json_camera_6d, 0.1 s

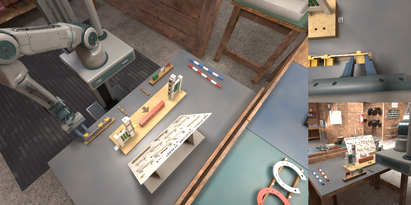R -387 175 907, 41 72 56, -68 65 -34, 25. Base. Camera 1686, -3 -49 -87
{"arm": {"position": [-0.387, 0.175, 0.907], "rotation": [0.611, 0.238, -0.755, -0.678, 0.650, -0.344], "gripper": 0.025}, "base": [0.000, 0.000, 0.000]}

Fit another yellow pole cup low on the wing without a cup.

{"arm": {"position": [-0.367, 0.153, 0.884], "rotation": [0.650, 0.197, -0.734, -0.624, 0.690, -0.368], "gripper": 0.000}, "base": [0.000, 0.000, 0.000]}
